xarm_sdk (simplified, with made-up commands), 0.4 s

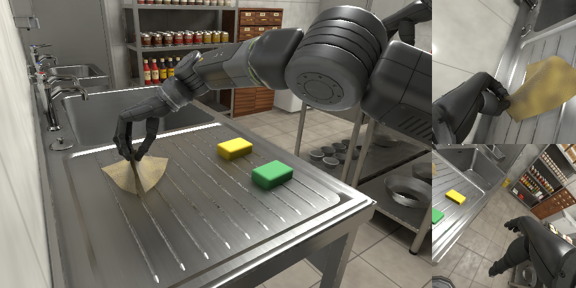R 437 8 1167, 0 0 -100, 100 0 0, 96, tips 15 -12 123, 21 106 124, 4 106 125, -13 107 122, -28 104 102. L 623 575 983, -19 32 -93, -60 -79 -15, 1, tips 15 -38 124, 21 -54 126, 4 -55 125, -13 -49 122, -27 -51 109. Camera 66 716 1281, 76 -48 -44, -53 -85 2
right.set_servo_cartesian([436.8, 8.4, 1167.4, -180.0, 0.1, 90.0])
right.set_gripper_position(850)
right.move_thumb(14.9, -12.0, 123.1)
right.move_index(21.1, 105.6, 124.2)
right.move_middle(3.9, 106.3, 125.3)
right.move_ring(-12.6, 106.7, 121.6)
right.move_little(-28.2, 104.3, 102.2)
left.set_servo_cartesian([622.8, 574.7, 983.3, -171.0, 19.7, -34.2])
left.set_gripper_position(10)
left.move_thumb(15.4, -38.2, 124.1)
left.move_index(20.8, -53.9, 125.6)
left.move_middle(4.1, -54.7, 125.0)
left.move_ring(-12.6, -49.2, 121.7)
left.move_little(-27.3, -50.7, 109.3)

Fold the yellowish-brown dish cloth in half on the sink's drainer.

right.set_servo_cartesian([436.8, 8.3, 1167.2, -180.0, 0.1, 90.0])
left.set_servo_cartesian([637.2, 551.0, 1025.2, -169.0, 32.7, -46.2])
left.set_gripper_position(0)
left.move_thumb(15.4, -40.2, 124.1)
left.move_index(20.6, -51.6, 124.6)
left.move_middle(4.2, -54.1, 124.5)
left.move_ring(-12.5, -49.2, 122.0)
left.move_little(-27.2, -50.6, 109.3)
